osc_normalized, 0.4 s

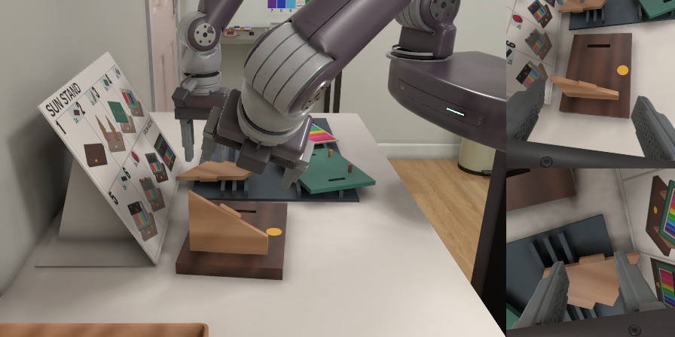R 520 -146 79, -2 1 -100, 92 -40 -2, 51. L 529 175 187, -6 -73 -68, -88 36 -31, 94. Base. Camera 711 792 443, -27 -88 -38, -96 29 1

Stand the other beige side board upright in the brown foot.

[-0.006, 0.009, -0.214, 0.011, 0.069, -0.026, -0.08, 0.002, 0.000, -0.001, 0.000, 0.000, 0.000, -1.00, 0.000, 0.000, 0.000]
